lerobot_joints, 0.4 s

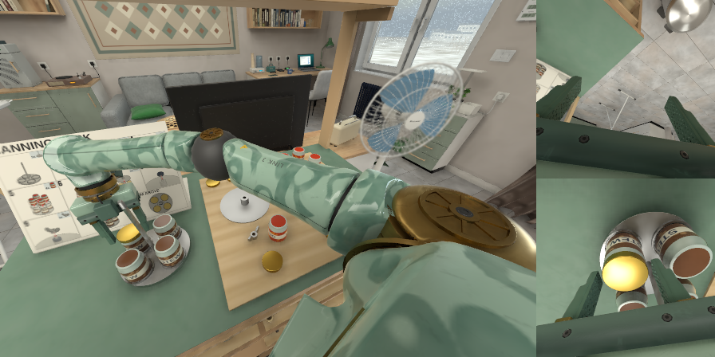R joints 101 4 -95 43 138 -111 -85, 614 -63 86, -17 6 -98, -34 -94 0, 65. L joints 90 64 -36 127 153 -153 120, 443 315 309, 43 -1 -90, -1 100 -1, 110. Torso joints 244. Base. Head -52 39. Camera 161 -67 489, 48 -61 -63, -78 -62 0
{"right_j1.pos": 100.8, "right_j2.pos": 4.0, "right_j3.pos": -95.1, "right_j4.pos": 43.4, "right_j5.pos": 137.5, "right_j6.pos": -110.7, "right_j7.pos": -85.2, "right_grip.pos": 59, "left_j1.pos": 90.4, "left_j2.pos": 63.9, "left_j3.pos": -36.1, "left_j4.pos": 126.7, "left_j5.pos": 153.5, "left_j6.pos": -152.9, "left_j7.pos": 120.1, "left_grip.pos": 100, "t1.pos": 243.7, "forward.pos": 0.0, "left.pos": 0.0, "turn_left.pos": 0.0, "pan.pos": -51.7, "tilt.pos": 39.0}

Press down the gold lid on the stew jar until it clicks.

{"right_j1.pos": 101.2, "right_j2.pos": 4.0, "right_j3.pos": -94.9, "right_j4.pos": 43.5, "right_j5.pos": 137.9, "right_j6.pos": -111.3, "right_j7.pos": -84.7, "right_grip.pos": 59, "left_j1.pos": 90.3, "left_j2.pos": 63.9, "left_j3.pos": -36.0, "left_j4.pos": 126.7, "left_j5.pos": 153.5, "left_j6.pos": -152.9, "left_j7.pos": 120.1, "left_grip.pos": 100, "t1.pos": 243.8, "forward.pos": 0.0, "left.pos": 0.0, "turn_left.pos": 0.0, "pan.pos": -51.6, "tilt.pos": 39.0}
